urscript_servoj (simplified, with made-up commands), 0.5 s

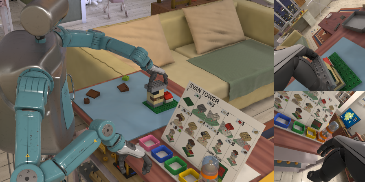R joints -3 60 -1 138 37 -77 42, 383 -322 948, 0 0 -100, 100 0 0, 57, tips 15 10 124, 21 83 125, 4 83 125. L joints 64 51 -70 100 34 -81 81, 551 312 927, 1 -1 -100, -86 -51 0, 91, tips 13 6 124, 21 -100 125, 4 -100 125. Torso joints 338. Base. Camera 308 -1316 1852, 7 86 -50, 100 -8 1
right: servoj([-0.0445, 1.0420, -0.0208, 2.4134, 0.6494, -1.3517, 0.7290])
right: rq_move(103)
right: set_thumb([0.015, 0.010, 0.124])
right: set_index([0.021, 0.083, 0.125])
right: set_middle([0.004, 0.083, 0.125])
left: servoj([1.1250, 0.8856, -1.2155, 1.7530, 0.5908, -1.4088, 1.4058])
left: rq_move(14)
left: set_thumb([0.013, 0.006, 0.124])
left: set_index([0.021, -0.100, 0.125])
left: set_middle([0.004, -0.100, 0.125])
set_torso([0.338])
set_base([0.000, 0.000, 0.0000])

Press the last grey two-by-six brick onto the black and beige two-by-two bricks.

right: servoj([-0.0371, 1.0425, -0.0234, 2.4138, 0.6520, -1.3565, 0.7298])
left: servoj([1.1241, 0.8881, -1.2161, 1.7567, 0.6022, -1.4135, 1.3931])
left: rq_move(52)
left: set_thumb([0.014, -0.003, 0.125])
left: set_index([0.021, -0.094, 0.126])
left: set_middle([0.004, -0.098, 0.125])
set_base([0.000, 0.000, 0.0003])
